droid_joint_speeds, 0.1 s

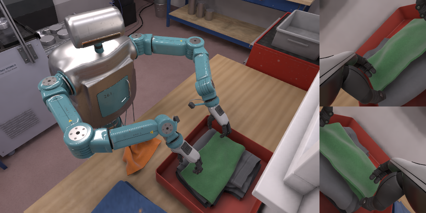R joints 103 18 -90 78 57 -68 61, 667 -53 117, 4 0 -100, 99 11 4, 50, tips 15 14 124, 21 80 125, 4 80 125. L joints 106 35 -95 87 60 -62 57, 667 167 117, 5 -1 -100, -100 7 -5, 50, tips 15 -15 124, 21 -79 125, 4 -79 126. Torso joints 209. Base. Camera 821 -411 867, -44 51 -74, 75 66 0

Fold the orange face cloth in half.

[0.13, 0.53, 0.10, 0.79, 0.07, -0.27, 0.14, 0.46, 0.000, 0.000, 0.000, 0.000, 0.000, 0.000, 0.000, 0.000, 0.000, 0.16, -0.07, 0.10, 0.46, -0.03, -0.42, 0.41, 0.46, 0.000, 0.000, 0.000, 0.000, 0.000, 0.000, 0.000, 0.000, 0.000, 0.000, 0.000, 0.000, 0.00]
